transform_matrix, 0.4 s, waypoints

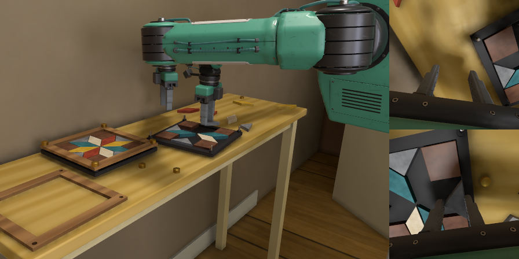R 550 29 908, 0 0 -100, 20 -98 0, 36. L 715 58 932, 0 0 -100, -88 47 0, 52. Base. Camera -171 976 1280, 60 -73 -33, -76 -64 4
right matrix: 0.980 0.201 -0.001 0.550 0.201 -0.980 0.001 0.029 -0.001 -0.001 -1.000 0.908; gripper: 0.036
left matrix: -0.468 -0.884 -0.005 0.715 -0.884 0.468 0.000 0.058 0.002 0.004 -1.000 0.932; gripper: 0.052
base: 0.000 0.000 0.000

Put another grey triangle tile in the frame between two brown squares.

right matrix: 0.977 0.213 0.000 0.550 0.213 -0.977 -0.008 0.029 -0.002 0.008 -1.000 0.893; gripper: 0.000
left matrix: -0.468 -0.884 -0.005 0.715 -0.884 0.468 0.001 0.058 0.001 0.005 -1.000 0.932
